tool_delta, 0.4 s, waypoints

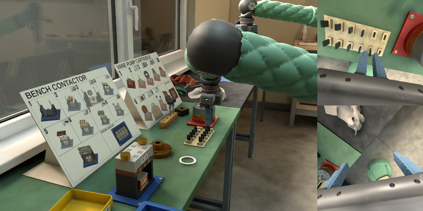R 438 193 1558, 0 100 0, 87 0 49, 110. L 192 418 1108, 0 100 0, 40 0 92, 14. Camera 474, 0 30 95, 100 1 0

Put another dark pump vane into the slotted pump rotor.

R500500500500500500500 L500498512500500500500
